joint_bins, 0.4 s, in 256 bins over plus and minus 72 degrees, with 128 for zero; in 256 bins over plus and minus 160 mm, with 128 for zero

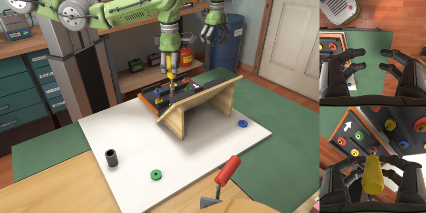R joints -22 -30 86 46 135 128 -130, 435 -50 150, 0 1 -100, 29 -96 -1, 26, tips 18 -21 130, 18 21 130, -18 21 131, -18 -21 130. L joints 6 -13 72 47 131 133 4, 507 242 157, 0 0 -100, 51 86 0, 30, tips 18 23 131, 18 -23 131, -18 -22 130, -18 23 131. Torso joints 836. Base. Camera 778 -715 529, -43 69 -59, 88 48 -7

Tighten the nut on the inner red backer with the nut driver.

128 128 128 128 128 128 128 32 128 132 128 128 124 128 128 124 128 128 132 128 128 128 128 128 128 128 128 60 128 128 128 128 128 128 128 128 128 128 128 128 128 128 128 128
